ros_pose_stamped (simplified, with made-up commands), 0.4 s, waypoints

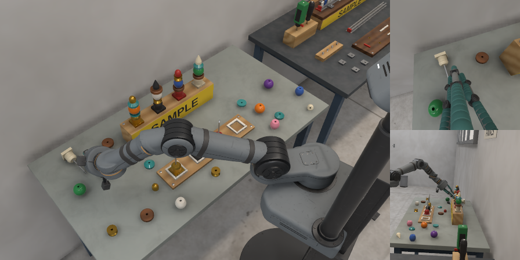R 776 335 923, 73 -17 -66, 9 -94 34, 21. Base. Camera -16 763 2027, 38 -53 -76, -82 -58 0
pose: {position: {x: 0.7761, y: 0.3348, z: 0.9229}, orientation: {x: 0.904, y: 0.109, z: 0.388, w: 0.143}}
gripper: {position: 0.0210}
base: {forward: 0.0000, left: 0.0000, turn_left: 0.000}

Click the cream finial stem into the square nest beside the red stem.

pose: {position: {x: 0.8023, y: 0.3637, z: 0.9161}, orientation: {x: 0.886, y: 0.158, z: 0.411, w: 0.147}}
base: {forward: 0.0000, left: -0.0001, turn_left: 0.000}
